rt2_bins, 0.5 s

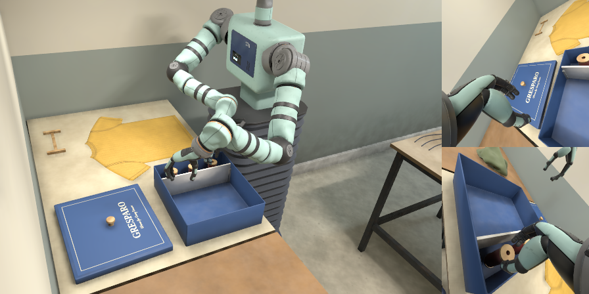R 271 186 100, -1 1 -100, 84 54 0, 41, tips 12 13 105, 17 66 106, 4 67 105. L 489 399 231, 0 0 -100, -87 50 0, 43, tips 12 -11 104, 18 -67 105, 3 -68 105. Base. Camera 846 1207 923, -43 -72 -55, -88 46 8

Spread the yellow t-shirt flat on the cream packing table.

0 137 119 165 128 128 128 125 128 128 128 128 128 128 128 127 128 128 128 128 128 128 128 117 128 128 128 128 128 128 128 128 128 128 128 128
